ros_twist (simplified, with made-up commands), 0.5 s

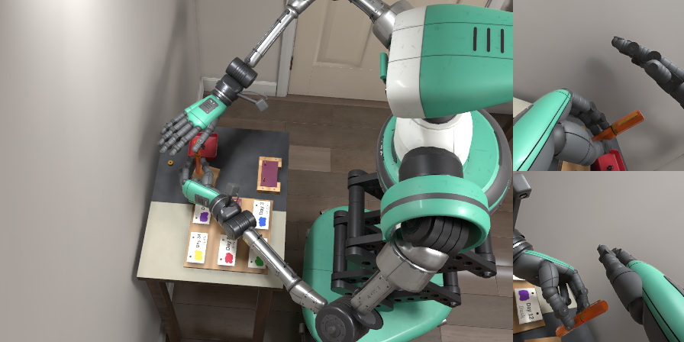R 578 -53 846, 24 38 -89, 58 69 44, 30, tips 56 103 74, 27 143 97, 4 153 102, -17 145 98, -40 123 85. L 576 -39 798, 17 -97 -20, -99 -16 -2, 10, tips 16 -32 125, 25 -58 126, 6 -57 126, -10 -43 57, -21 -39 53. Base. Camera 381 687 1988, 3 -52 -85, -99 -11 4

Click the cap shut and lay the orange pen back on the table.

right_twist: {linear: {x: 0.013, y: 0.030, z: -0.089}, angular: {x: 0.00, y: -0.10, z: 0.12}}
right_gripper: {position: 0.030}
right_thumb: {thumb_x: 0.000, thumb_y: 0.000, thumb_z: 0.000}
right_index: {index_x: 0.000, index_y: 0.000, index_z: 0.000}
right_middle: {middle_x: 0.000, middle_y: 0.000, middle_z: 0.000}
right_ring: {ring_x: 0.000, ring_y: 0.000, ring_z: 0.000}
right_little: {little_x: 0.000, little_y: 0.000, little_z: 0.000}
left_twist: {linear: {x: 0.003, y: -0.002, z: -0.037}, angular: {x: -0.04, y: 0.02, z: 0.01}}
left_gripper: {position: 0.000}
left_thumb: {thumb_x: 0.000, thumb_y: 0.000, thumb_z: 0.000}
left_index: {index_x: 0.000, index_y: 0.000, index_z: 0.000}
left_middle: {middle_x: 0.000, middle_y: 0.000, middle_z: 0.000}
left_ring: {ring_x: 0.000, ring_y: 0.000, ring_z: 0.000}
left_little: {little_x: 0.000, little_y: 0.000, little_z: 0.000}
cmd_vel: {linear: {x: 0.000, y: 0.000}, angular: {z: 0.000}}
